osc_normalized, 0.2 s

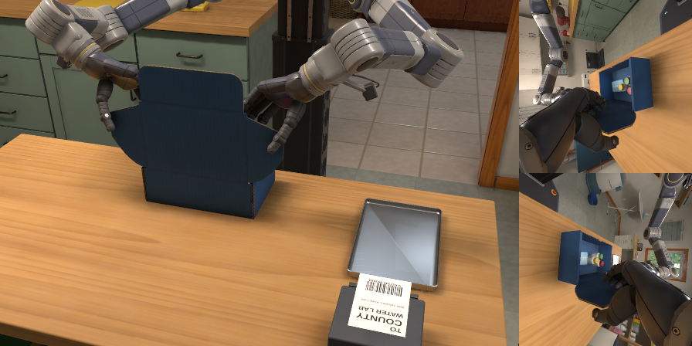R 611 -173 175, 52 38 -77, -67 73 -9, 58, tips 15 11 124, 21 83 125, 4 84 125, -12 84 122, -27 86 109. L 611 95 175, 52 -38 -77, 67 74 9, 58, tips 15 -10 125, 22 -83 126, 4 -84 125, -13 -84 122, -28 -86 109. Base. Camera 1502 367 644, -83 -26 -50, -29 96 -1

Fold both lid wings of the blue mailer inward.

[-0.006, 0.014, 0.019, 0.119, 0.080, -0.160, -0.21, 0.000, 0.000, 0.000, 0.000, 0.000, 0.000, 0.000, 0.000, 0.000, 0.000, 0.000, 0.000, 0.000, 0.000, 0.000, -0.010, -0.020, 0.020, -0.117, 0.075, 0.161, -0.22, 0.000, 0.000, 0.000, 0.000, 0.000, 0.000, 0.000, 0.000, 0.000, 0.000, 0.000, 0.000, 0.000, 0.000, 0.000, 0.000, 0.000, 0.000]
